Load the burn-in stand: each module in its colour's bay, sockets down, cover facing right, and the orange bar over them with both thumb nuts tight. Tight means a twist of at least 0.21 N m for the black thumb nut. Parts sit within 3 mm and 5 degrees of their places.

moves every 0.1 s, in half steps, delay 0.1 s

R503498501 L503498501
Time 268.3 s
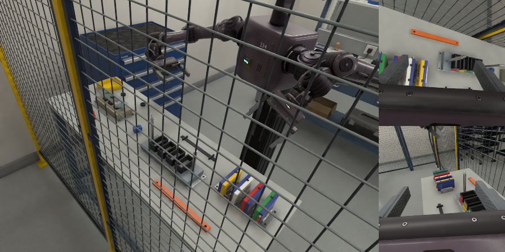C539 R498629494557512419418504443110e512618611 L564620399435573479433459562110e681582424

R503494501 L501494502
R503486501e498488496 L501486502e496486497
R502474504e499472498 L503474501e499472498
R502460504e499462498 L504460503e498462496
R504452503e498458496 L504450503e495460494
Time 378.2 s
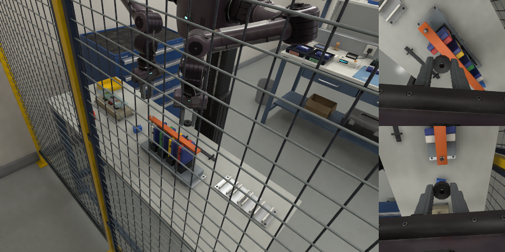C539 R470640467500600500432500427027e431542526 L512639425499600500400499496028e580545428

R524524477 L543514465499468498500
R505524497 L528524479499472498500
R496522506 L512526492500482500500
R496518506500494500500 L501522502500492500500
R499508503500466500500 L502520504500496500500
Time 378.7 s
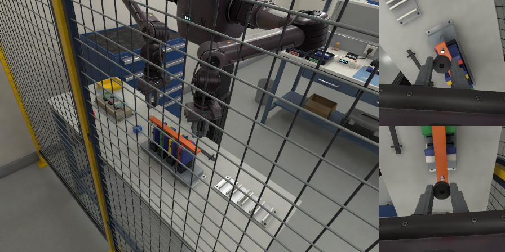C539 R475646462500600500432500426027e438545519 L521644418500600500404500472028e589548430

R501502502500436500500e510498493 L501516502498492501500
R504498503500424500500 L501508502498456501500
R502498504500422500500 L502500504500416500500
R498498505500420500500 L500498504500400500500e495504498
R498498505500426500500 L500498504500398500500
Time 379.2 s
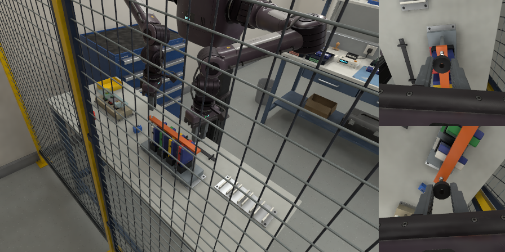C539 R475647462500600500489500401027e440542518 L521647418500600500426500433028e589550430

R500498504500456500500 L497496504500398500500
L499498503500398500500
R501498502499498498500 L502500504500396500500e497504499
L502498504500396500500
R500498504 L500496504500398500500
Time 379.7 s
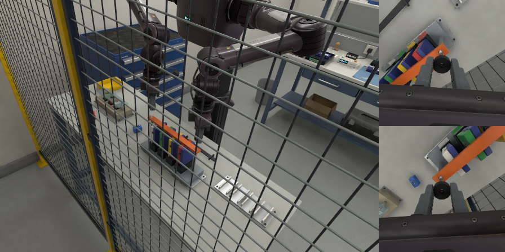C539 R475647462500600500517500401027e441539518 L521647418500600500515500401028e589552430

L500498504502396499500
L499498503500396500500e496504497
L499498503500404500500
L500498504500442500500
L502498504500480500500
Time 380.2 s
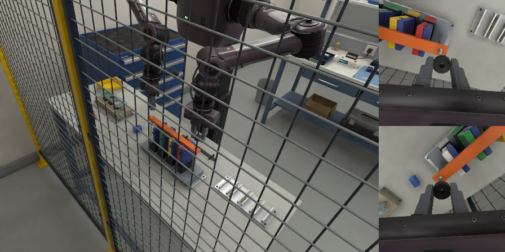C539 R475647462500600500517500401027e441539518 L521647418500600500585500448028e589554430

hold
hold
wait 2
R498498505 L498498505
hold
R498498505 L498498505
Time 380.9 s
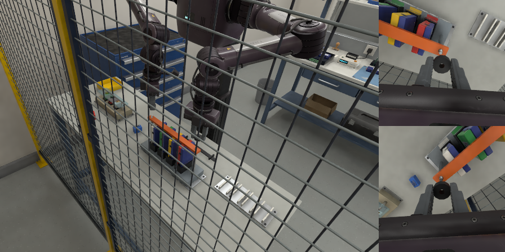C539 R475647462500600500517500401027e441539518 L521647418500600500589500455028e589554430

hold
hold
hold
R500514504 L500512504
R500528504 L500528504
R500532504 L500532504
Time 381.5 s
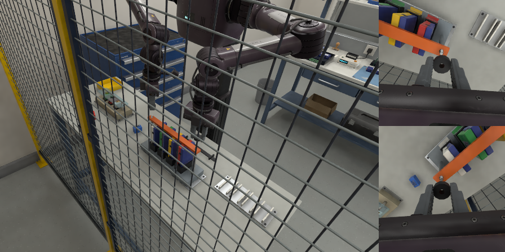C539 R474648463500600500516500401027e441540518 L521648418500600500589500455028e589554430

R500530504 L500528504
R502524504 L500522504
R499516503 L500516504498500501500
R500512504 L499512503
R500512504 L500510504
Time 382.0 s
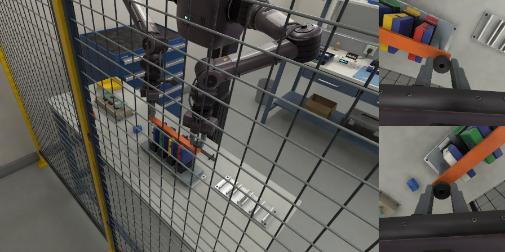C539 R474656463500600500517500401027e442545516 L521656418500600500589500455028e587557429

R499510503 L500510504e489498496
R501510502 L502510504
R502506504
hold
hold
